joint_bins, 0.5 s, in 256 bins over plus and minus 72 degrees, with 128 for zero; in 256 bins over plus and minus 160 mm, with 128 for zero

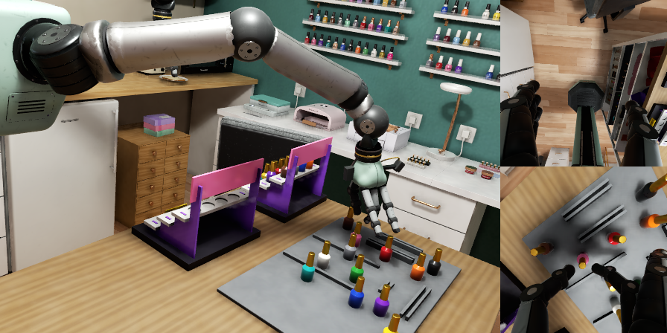R joints -57 129 9 55 -42 39 -135, 562 -708 959, 15 -9 -99, -54 -84 0, 25, tips 0 -22 145, 23 99 132, 0 20 146, -23 100 131. L joints 135 7 -127 78 -71 49 -116, 585 79 1158, 0 0 -100, 0 -100 0, 126, tips 0 76 145, 23 -74 147, 0 -74 147, -23 -74 147. Torso joints 731. Base. Camera -410 -1034 1397, 77 54 -34, 61 -78 14

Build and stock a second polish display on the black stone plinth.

120 127 131 128 134 125 132 51 128 128 128 128 129 127 128 128 128 128 128 128 128 128 128 128 128 128 128 255 128 128 128 128 128 128 128 128 128 128 128 128 128 128 128 128
